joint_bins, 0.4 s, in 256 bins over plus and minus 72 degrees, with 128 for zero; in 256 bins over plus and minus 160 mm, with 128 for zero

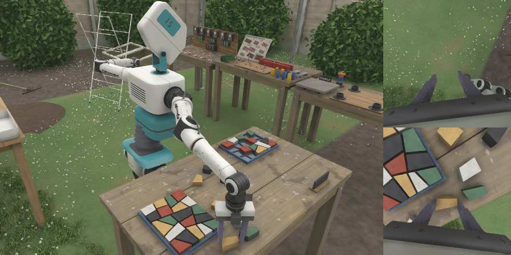R joints 82 125 -111 41 -66 76 37, -120 -799 36, 0 0 -100, 82 -57 0, 67. L joints 82 115 -88 101 -88 83 15, 222 624 70, 1 0 -100, 49 -87 0, 68. Torso joints 370. Base. Camera -665 -1284 873, 53 71 -47, 81 -59 1

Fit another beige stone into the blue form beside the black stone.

107 140 147 161 129 128 146 115 128 128 128 128 128 128 128 135 127 128 128 128
